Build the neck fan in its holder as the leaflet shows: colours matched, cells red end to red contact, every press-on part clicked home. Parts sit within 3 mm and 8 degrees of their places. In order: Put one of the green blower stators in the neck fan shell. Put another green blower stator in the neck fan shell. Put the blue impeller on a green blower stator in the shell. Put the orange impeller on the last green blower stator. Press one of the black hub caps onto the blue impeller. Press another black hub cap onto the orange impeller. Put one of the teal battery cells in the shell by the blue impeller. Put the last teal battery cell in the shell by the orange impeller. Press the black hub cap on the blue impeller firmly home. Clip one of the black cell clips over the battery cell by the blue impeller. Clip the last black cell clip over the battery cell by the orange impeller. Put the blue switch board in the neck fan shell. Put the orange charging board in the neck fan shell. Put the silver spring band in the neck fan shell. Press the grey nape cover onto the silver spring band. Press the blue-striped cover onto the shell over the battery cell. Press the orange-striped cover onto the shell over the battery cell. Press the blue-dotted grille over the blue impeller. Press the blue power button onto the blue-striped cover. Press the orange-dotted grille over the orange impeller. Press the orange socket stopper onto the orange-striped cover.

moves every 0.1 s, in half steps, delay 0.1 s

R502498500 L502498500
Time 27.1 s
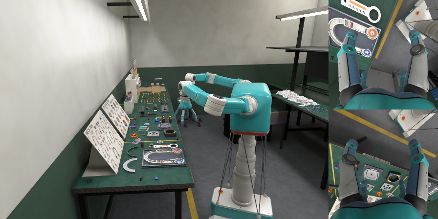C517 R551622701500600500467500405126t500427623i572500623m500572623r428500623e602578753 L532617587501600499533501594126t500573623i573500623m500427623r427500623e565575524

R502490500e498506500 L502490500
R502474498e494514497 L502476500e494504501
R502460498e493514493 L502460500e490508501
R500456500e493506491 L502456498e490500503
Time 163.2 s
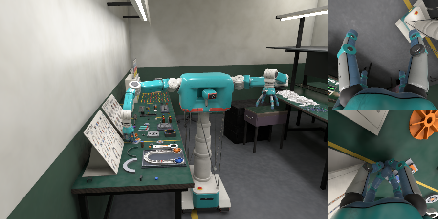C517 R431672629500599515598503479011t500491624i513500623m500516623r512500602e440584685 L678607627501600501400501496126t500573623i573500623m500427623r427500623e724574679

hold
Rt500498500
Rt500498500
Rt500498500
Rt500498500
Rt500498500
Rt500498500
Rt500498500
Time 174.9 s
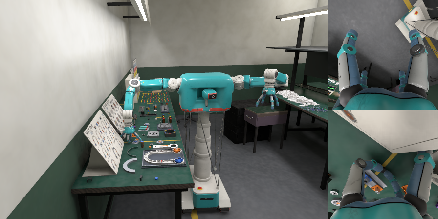C517 R432675629500600500508500600008t500490611i586500617m500511611r413500616e438580690 L678607627501600501400501496126t500573623i573500623m500427623r427500623e724574679

R502428500
R506404499500502500500i498500501r503500502
R517400494
R536420483500510500500
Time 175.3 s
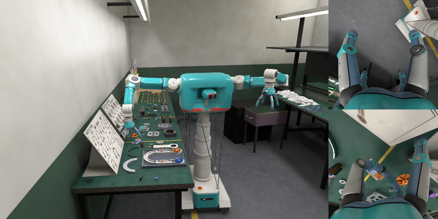C517 R433659629500600500509500600008t500490611i582500619m500511611r417500619e438571694 L678607627501600501400501496126t500573623i573500623m500427623r427500623e724574679

R561450468500522498500i498500501
R578478457500530498500
R587492452500532500500
R589498452500532500500
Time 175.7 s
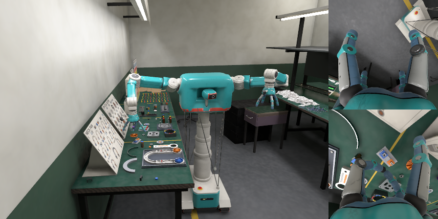C517 R447650621500600500525500597008t500490611i580500620m500511611r419500620e439573689 L678607627501600501400501496126t500573623i573500623m500427623r427500623e724574679

R591498450500532500500
R589498450500532500500
R591498450500532500500e527530430
R589498452500532500500
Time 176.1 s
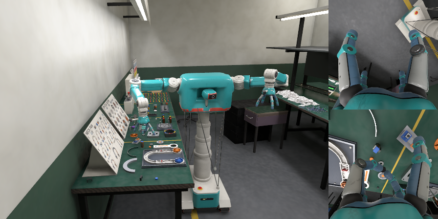C517 R466650610500600500548500588008t500490611i580500620m500511611r419500620e443581676 L678607627501600501400501496126t500573623i573500623m500427623r427500623e724574679

R589496450500532500500
R587498452500532500500
R589498450500532500500
R589498452500530500500
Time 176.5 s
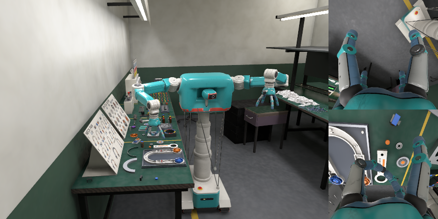C517 R486650599500600500567500574008t500490611i580500620m500511611r419500620e452587661 L678607627501600501400501496126t500573623i573500623m500427623r427500623e724574679

R591496450498530500500
R591496450498532500500
R589498450500532500500
R578498457500528500500
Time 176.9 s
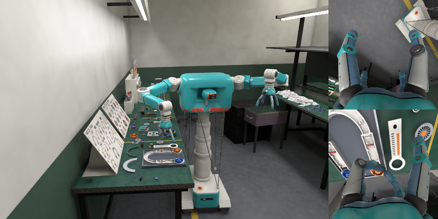C517 R505650588500600500583500557008t500490611i580500620m500511611r419500620e466591647 L678607627501600501400501496126t500573623i573500623m500427623r427500623e724574679

R561496468498522500500
R540496480498514500500
R523496488500508500500
hold
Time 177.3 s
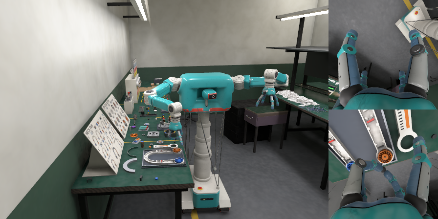C517 R517650581500600500590500544008t500490611i580500620m500511611r419500620e475592641 L678607627501600501400501496126t500573623i573500623m500427623r427500623e724574679

R502498500
hold
hold
hold
B504500500
